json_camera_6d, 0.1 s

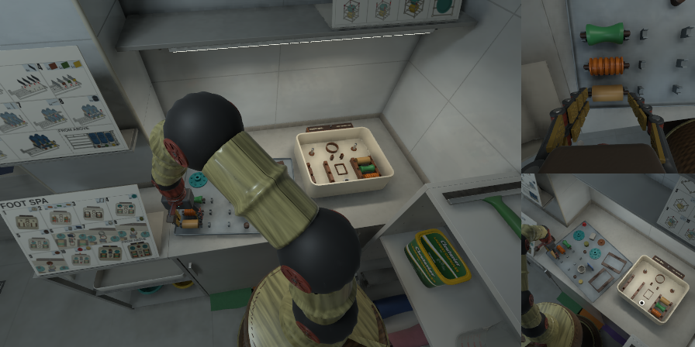R -274 174 928, -1 60 80, 100 -2 2, 72. Base. Camera 1737, 0 -59 -80
{"arm": {"position": [-0.274, 0.174, 0.928], "rotation": [-0.029, -0.801, 0.598, 1.000, -0.018, 0.024], "gripper": 0.072}, "base": [0.000, 0.000, 0.000]}

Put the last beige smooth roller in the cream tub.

{"arm": {"position": [-0.274, 0.183, 0.942], "rotation": [-0.029, -0.802, 0.596, 1.000, -0.017, 0.026], "gripper": 0.072}, "base": [0.000, 0.000, 0.000]}
